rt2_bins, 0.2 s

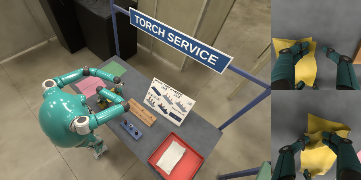R 321 -12 869, 0 2 -100, -29 96 2, 34, tips 0 -26 145, 12 25 147, -12 25 147. L 500 -42 869, -1 -1 -100, -1 -100 1, 35, tips 0 26 146, 12 -26 147, -12 -26 147. Base. Camera -1 -768 2166, 42 40 -82, 70 -72 0

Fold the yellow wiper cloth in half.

0 124 127 128 128 128 114 187 128 128 128 128 128 128 128 128 128 126 124 129 128 128 128 186 128 128 128 128 128 128 128 128 127 128 128 128
